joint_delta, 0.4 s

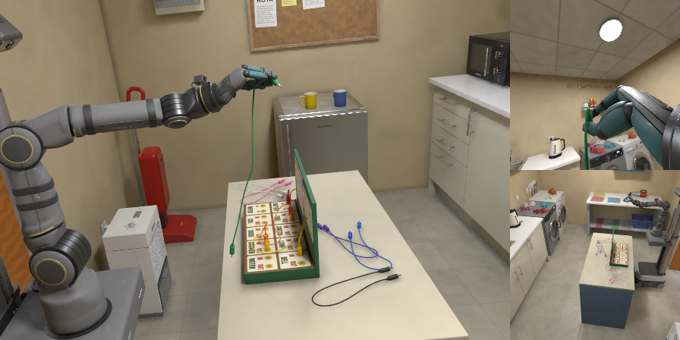R joints 6 -11 18 103 55 -29 -6, 558 70 590, 95 27 -18, 32 -67 67, 3, tips 13 27 104, 13 47 106, 5 38 54. Torso joints 543. Base. Camera 457 -852 756, 5 93 -37, 99 -9 -9

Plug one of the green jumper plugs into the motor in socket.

R500499500500501500500497t501508498i501491497m500500499 B501525462
